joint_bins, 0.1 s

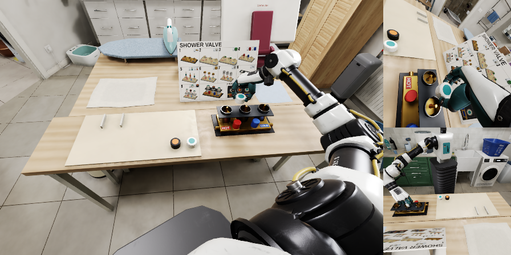R joints 16 67 89 85 -70 -30, 467 -519 148, 0 0 -100, 88 47 0, 36, tips 15 21 124, 24 72 125, 6 72 125, -10 43 56, -22 42 51. Torso joints 335. Base. Camera 81 -44 630, 54 -32 -78, -48 -88 2

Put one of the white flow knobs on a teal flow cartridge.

128 130 124 133 127 121 55 128 128 128 128 128 128 128 128 128 128 128 128 128 128 128 128 128 128 128
